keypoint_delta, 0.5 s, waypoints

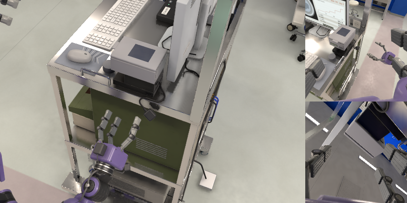R -36 961 718, 33 -32 89, -76 48 45, 98. L -350 630 868, 89 46 0, 15 -28 -95, 128. Camera 1079, 5 77 64, 100 -6 0

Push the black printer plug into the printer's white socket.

R509564553529575487575442465 L500500500
